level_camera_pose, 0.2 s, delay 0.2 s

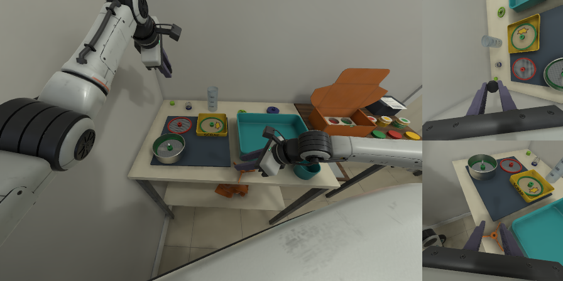R 118 471 298, -48 81 33, 57 0 82, 42. L -170 235 574, 1 77 63, 4 63 -77, 30. Camera 553, 0 75 66, 100 0 0
R530618325452581533557500582042 L457559394501577563504563423030

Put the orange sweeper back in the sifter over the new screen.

R535624323452581534559501581042 L457559394501577563504563423000
